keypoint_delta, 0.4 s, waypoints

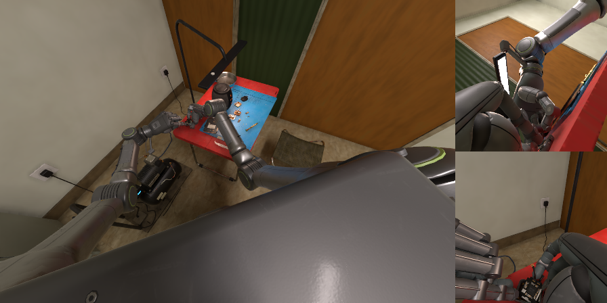R -214 641 579, -52 84 -16, -29 0 96, 21, tips 20 28 128, 20 84 130, 8 52 88, -11 48 78, -25 46 71. L -242 627 559, 60 54 59, -64 77 -6, 0, tips 12 -51 145, 24 -60 149, 7 -52 81, -12 -49 72, -26 -47 66. Camera 654, 0 85 52, 100 0 0

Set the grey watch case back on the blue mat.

R500500500500500495498500503t499499500i500500500m500500500r500500500l500500500 L473476484489513500509489502t504518502i497480502m500500506r500500504l500500503
